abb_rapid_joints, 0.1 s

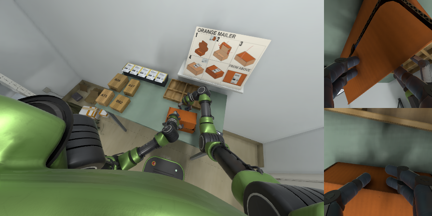R joints -9 27 66 49 -96 96, 587 -32 886, -11 13 -99, 16 -98 -15, 24, tips 0 -21 146, 12 21 147, -12 21 147. L joints -45 -15 119 -50 -61 -91, 448 -16 949, 48 -32 -81, 83 47 31, 58, tips 0 35 146, 12 -39 147, -12 -42 147. Torso joints 690. Base. Camera 98 18 1680, 49 14 -86, 27 -96 0
T_ROB_R: MoveAbsJ [-9.5,27.1,66.1,48.9,-95.6,95.7], vmax, fine, tool0;
T_ROB_R: g_MoveTo 24.3;
T_ROB_R: Set_thumb [0.0,-20.8,145.6];
T_ROB_R: Set_index [11.5,20.5,146.6];
T_ROB_R: Set_middle [-11.5,20.7,146.6];
T_ROB_L: MoveAbsJ [-44.8,-14.9,119.3,-50.3,-61.5,-91.4], vmax, fine, tool0;
T_ROB_L: g_MoveTo 58.4;
T_ROB_L: Set_thumb [0.0,35.1,145.5];
T_ROB_L: Set_index [11.5,-38.9,146.6];
T_ROB_L: Set_middle [-11.5,-41.9,146.9];
Set_torso [690.3];
Set_base [0.0,0.0,0.0];

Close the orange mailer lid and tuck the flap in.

T_ROB_R: MoveAbsJ [-9.5,25.4,68.6,49.0,-96.2,96.5], vmax, fine, tool0;
T_ROB_R: g_MoveTo 24.1;
T_ROB_R: Set_thumb [0.0,-20.1,144.9];
T_ROB_R: Set_index [11.5,21.1,146.7];
T_ROB_R: Set_middle [-11.5,19.7,146.4];
T_ROB_L: MoveAbsJ [-44.8,-14.8,119.2,-50.4,-61.5,-91.2], vmax, fine, tool0;
T_ROB_L: g_MoveTo 41.7;
T_ROB_L: Set_thumb [0.0,32.5,145.4];
T_ROB_L: Set_index [11.5,-37.2,146.6];
T_ROB_L: Set_middle [-11.5,-36.9,146.9];
Set_base [-0.1,0.0,0.0];
